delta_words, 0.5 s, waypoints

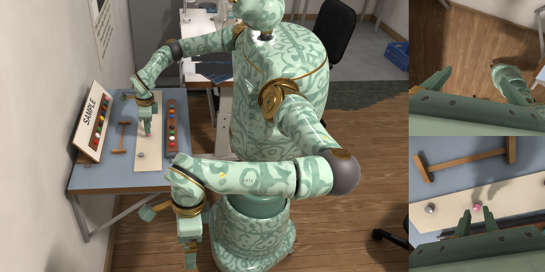R -196 815 1022, 1 100 0, -9 0 100, 28. L -15 656 421, 0 100 0, -12 0 99, 110. Base. Camera 1712, 2 64 77, 100 -3 0

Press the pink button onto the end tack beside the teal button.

R down 24 tipaway 0 L right 0 B500500500
